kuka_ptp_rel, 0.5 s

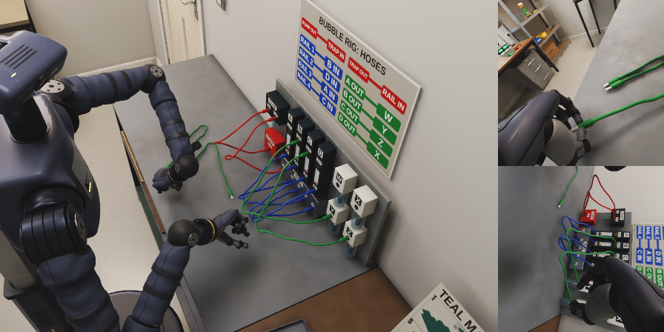R joints 6 31 -22 135 17 -69 -41, 482 -163 175, 67 -29 -68, 40 92 0, 11, tips 16 28 125, 16 65 126, 7 44 74, -10 40 67, -22 39 60. L joints 75 32 -117 108 85 -95 -135, 335 220 25, 10 12 -99, 78 -63 0, 0, tips 18 -36 106, 19 -56 108, 7 -45 63, -10 -43 56, -22 -42 51. Torso joints 791. Base. Camera 273 -830 1157, 22 67 -71, 95 -31 0

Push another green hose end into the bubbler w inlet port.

R: PTP_REL {A1 -0.12, A2 0.01, A3 -0.01, A4 -0.07, A5 -0.06, A6 0.17, A7 -0.02}
R: GRIP(11.1)
L: PTP_REL {A1 -2.42, A2 -6.18, A3 4.86, A4 -6.96, A5 8.78, A6 1.84, A7 12.08}
SET_torso({t1 0.8})
